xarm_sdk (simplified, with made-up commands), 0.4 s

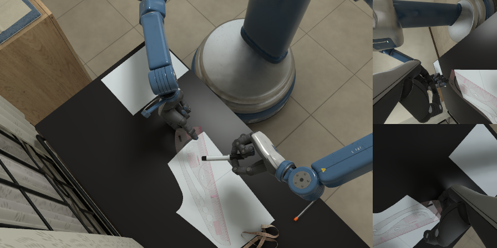R 637 235 68, -6 79 -61, 5 -60 -80, 59, tips 21 16 177, 22 131 176, 8 62 105, -14 57 93, -30 55 84. L 612 421 200, 64 -55 -54, 70 71 11, 5, tips 25 -47 154, 25 -83 157, 9 -64 89, -14 -61 79, -32 -59 71. Camera 894 559 1394, -20 -25 -95, -74 67 -2
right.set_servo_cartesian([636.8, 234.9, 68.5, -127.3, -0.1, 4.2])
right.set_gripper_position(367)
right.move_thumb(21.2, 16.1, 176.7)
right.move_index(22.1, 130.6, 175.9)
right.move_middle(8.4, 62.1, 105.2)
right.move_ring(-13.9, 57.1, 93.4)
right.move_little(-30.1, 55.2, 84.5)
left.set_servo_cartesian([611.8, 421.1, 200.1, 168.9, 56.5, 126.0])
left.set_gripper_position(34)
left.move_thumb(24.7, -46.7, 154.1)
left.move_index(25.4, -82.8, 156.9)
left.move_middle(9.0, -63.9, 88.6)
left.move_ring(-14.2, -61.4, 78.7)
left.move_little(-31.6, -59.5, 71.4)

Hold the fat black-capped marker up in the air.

right.set_servo_cartesian([634.4, 241.9, 67.9, -131.6, -0.2, 4.6])
right.set_gripper_position(437)
right.move_thumb(21.2, 4.6, 176.8)
right.move_index(20.8, 128.9, 178.4)
right.move_middle(8.3, 62.2, 105.1)
right.move_ring(-14.0, 57.6, 93.0)
right.move_little(-30.4, 55.3, 83.8)
left.set_servo_cartesian([611.7, 421.1, 200.3, 169.0, 56.5, 126.0])
left.set_gripper_position(0)
left.move_thumb(26.8, -61.7, 147.1)
left.move_index(27.5, -69.6, 150.3)
left.move_middle(9.0, -64.4, 87.9)
left.move_ring(-14.4, -61.4, 78.5)
left.move_little(-30.9, -59.5, 71.6)
